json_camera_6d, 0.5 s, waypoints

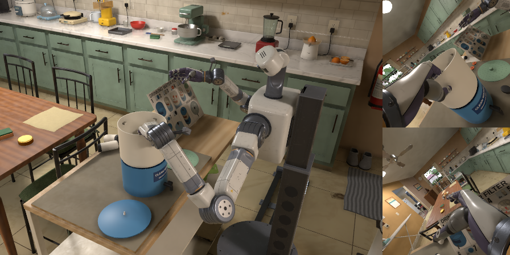R -74 -267 1768, -81 38 -44, -58 -53 62, 96, tips 15 -12 123, 21 106 124, 4 106 125, -13 107 122, -28 104 102. L -150 58 1304, -17 60 78, 30 79 -54, 0, tips 16 -40 122, 20 -54 124, 3 -52 122, -13 -53 121, -28 -64 109. Base. Camera 1776, 3 -87 -49
{"right": {"position": [-0.074, -0.267, 1.768], "rotation": [0.000, -0.758, -0.652, -0.582, -0.530, 0.617], "gripper": 0.096, "thumb": [0.015, -0.012, 0.123], "index": [0.021, 0.106, 0.124], "middle": [0.004, 0.106, 0.125], "ring": [-0.013, 0.107, 0.122], "little": [-0.028, 0.104, 0.102]}, "left": {"position": [-0.150, 0.058, 1.304], "rotation": [0.941, -0.142, 0.308, 0.296, 0.789, -0.539], "gripper": 0.000, "thumb": [0.016, -0.040, 0.122], "index": [0.020, -0.054, 0.124], "middle": [0.003, -0.052, 0.122], "ring": [-0.013, -0.053, 0.121], "little": [-0.028, -0.064, 0.109]}, "base": [0.000, 0.000, 0.000]}

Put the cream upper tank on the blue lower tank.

{"right": {"position": [-0.073, -0.267, 1.768], "rotation": [0.000, -0.758, -0.652, -0.582, -0.530, 0.617], "gripper": 0.096, "thumb": [0.015, -0.012, 0.123], "index": [0.021, 0.106, 0.124], "middle": [0.004, 0.106, 0.125], "ring": [-0.013, 0.107, 0.122], "little": [-0.028, 0.104, 0.102]}, "left": {"position": [-0.150, 0.070, 1.310], "rotation": [0.941, -0.137, 0.310, 0.290, 0.798, -0.528], "gripper": 0.000, "thumb": [0.019, -0.075, 0.101], "index": [0.020, -0.038, 0.117], "middle": [0.004, -0.044, 0.117], "ring": [-0.013, -0.053, 0.122], "little": [-0.028, -0.062, 0.109]}, "base": [0.000, 0.000, 0.000]}
